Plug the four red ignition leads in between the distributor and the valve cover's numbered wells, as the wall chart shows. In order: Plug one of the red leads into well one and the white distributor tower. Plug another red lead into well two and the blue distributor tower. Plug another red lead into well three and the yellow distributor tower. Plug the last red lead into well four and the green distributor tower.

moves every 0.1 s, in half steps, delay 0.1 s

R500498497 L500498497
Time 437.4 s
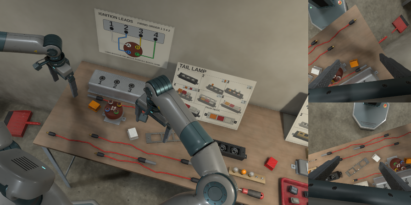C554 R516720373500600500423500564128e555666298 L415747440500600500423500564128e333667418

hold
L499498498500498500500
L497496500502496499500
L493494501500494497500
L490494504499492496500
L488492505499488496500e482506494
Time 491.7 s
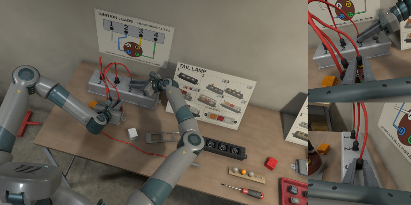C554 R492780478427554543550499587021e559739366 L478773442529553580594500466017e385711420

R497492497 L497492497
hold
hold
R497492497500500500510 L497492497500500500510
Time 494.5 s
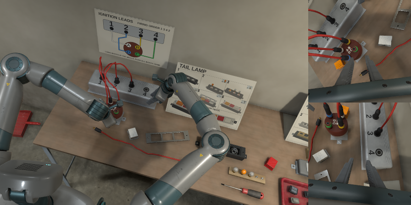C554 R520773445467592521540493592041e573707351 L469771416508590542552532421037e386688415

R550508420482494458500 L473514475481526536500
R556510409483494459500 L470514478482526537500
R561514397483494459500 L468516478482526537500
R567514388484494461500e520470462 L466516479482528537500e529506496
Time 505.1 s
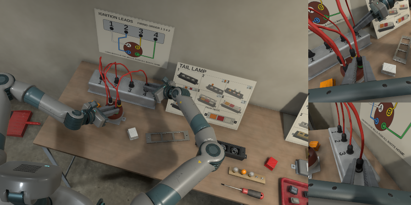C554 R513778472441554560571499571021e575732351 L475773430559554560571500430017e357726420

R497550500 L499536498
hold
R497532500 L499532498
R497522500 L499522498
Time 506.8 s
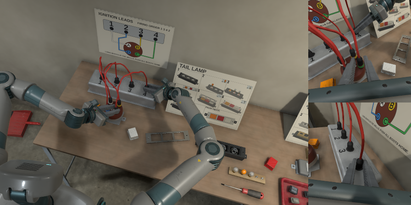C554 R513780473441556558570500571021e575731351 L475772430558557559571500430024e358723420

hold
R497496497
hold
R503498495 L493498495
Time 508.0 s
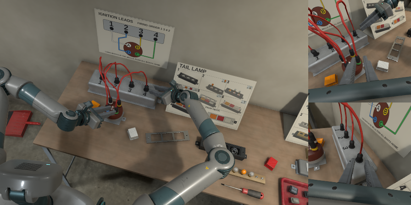C554 R525769461441556559571500571032e585725337 L471760420558556559571500430024e359711420

R555442439 L516414452e537424491
R539458453 L513434463
R528470468 L506454476
R514482483 L504474486
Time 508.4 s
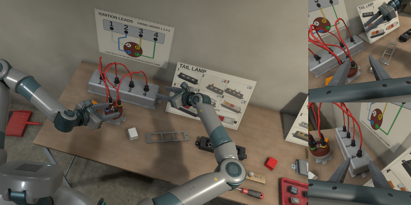C554 R534761452441556559571500571060e590722328 L474747412558557559571500429060e364700418

hold
hold
hold
hold
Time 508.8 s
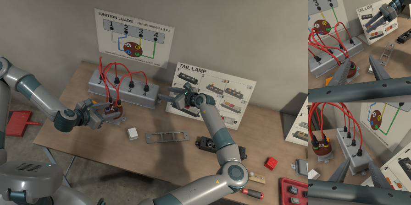C554 R535759450441556559571500571060e590722327 L475745411558557558571500430060e365699418

hold
hold
L496498498
hold
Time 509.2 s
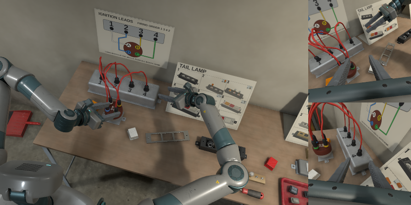C554 R535759450441556559571500571060e590722327 L475744411558557559571500430060e365699418

hold
hold
hold
hold
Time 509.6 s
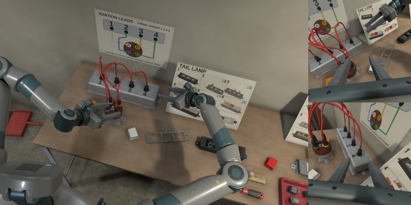C554 R535759450441556559571500571060e590722327 L475744411558557558571500429060e365699418

done
